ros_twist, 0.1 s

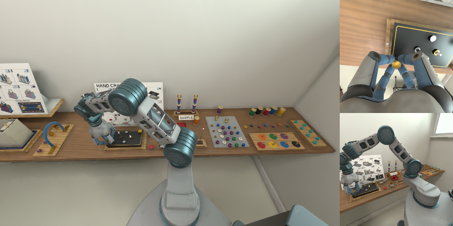R 574 62 70, -1 -5 -100, -98 -20 2, 18, tips 0 -18 156, 18 0 157, 0 18 156, -18 0 156. Base. Head -43 45. Camera 0 108 743, 52 -48 -71, -68 -73 0

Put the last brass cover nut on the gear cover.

twist: {linear: {x: -0.001, y: 0.002, z: -0.048}, angular: {x: 0.00, y: 0.00, z: 0.00}}
gripper: {position: 0.003}
thumb: {thumb_x: 0.000, thumb_y: 0.000, thumb_z: 0.000}
index: {index_x: 0.000, index_y: 0.000, index_z: 0.000}
middle: {middle_x: 0.000, middle_y: 0.000, middle_z: 0.000}
ring: {ring_x: 0.000, ring_y: 0.000, ring_z: 0.000}
cmd_vel: {linear: {x: 0.000, y: 0.000}, angular: {z: 0.00}}
head: {pan: 0.00, tilt: 0.00}
